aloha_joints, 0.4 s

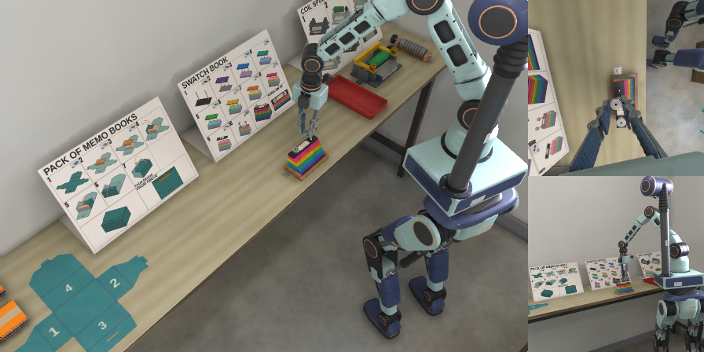R joints -31 34 17 105 -13 43 -67, 378 340 129, 0 1 -100, -85 -53 -1, 24. Torso joints 384. Base. Camera -642 998 1292, 59 -29 -76, -45 -89 -1
[-0.534, 0.589, 0.302, 1.829, -0.234, 0.752, -1.166, 0.17, 0.384, 0.000, 0.000, 0.000]

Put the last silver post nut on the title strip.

[-0.517, 0.599, 0.334, 1.851, -0.270, 0.732, -1.272, 0.08, 0.384, 0.000, 0.000, 0.000]
